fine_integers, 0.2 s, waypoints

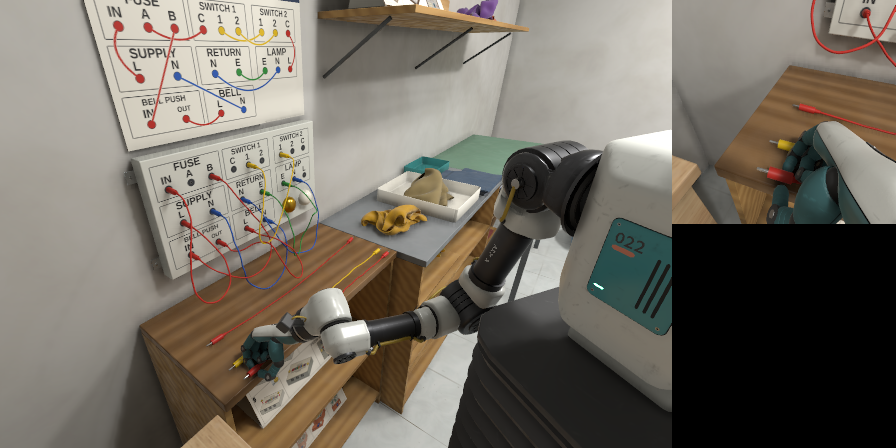R 492 -344 796, 47 26 -85, 53 -85 4, 7, tips 17 30 107, 18 60 108, 6 44 74, -10 40 66, -22 39 60. Base. Camera 498 162 1404, -31 -83 -47, -94 35 0
49235,-34400,79627,-27910,-8199,-8224,716,1729,2997,10685,1803,6043,10778,613,4384,7446,-973,4023,6595,-2159,3887,5971,0,0,0

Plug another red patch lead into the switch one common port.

49267,-34404,79586,-27897,-8197,-8237,198,1829,3497,10385,1903,5743,10578,613,4384,7146,-973,4023,6295,-2059,3887,5671,4,-4,1
